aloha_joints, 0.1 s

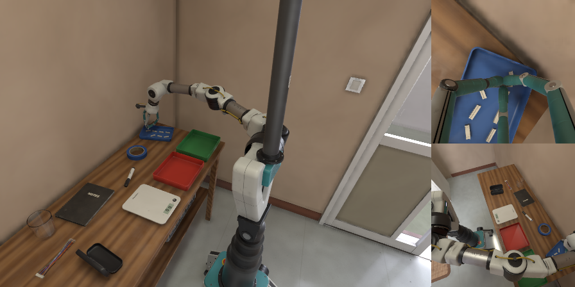R joints 100 28 -116 32 -72 60 -107, 862 -332 67, 34 -6 -94, 32 -93 17, 2, tips 0 -5 199, 5 3 199, -10 6 199. Torso joints 263. Base. Camera -106 668 938, 35 -73 -58, -87 -49 10
[1.748, 0.485, -2.027, 0.557, -1.256, 1.050, -1.875, 0.01, 0.000, -0.005, 0.199, 0.005, 0.003, 0.199, -0.010, 0.006, 0.199, 0.263, 0.000, 0.000, 0.000]

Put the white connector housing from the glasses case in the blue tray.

[1.720, 0.480, -2.025, 0.549, -1.257, 1.026, -1.874, 0.00, 0.000, 0.000, 0.197, -0.003, -0.002, 0.196, -0.002, 0.001, 0.196, 0.263, 0.000, 0.000, 0.000]
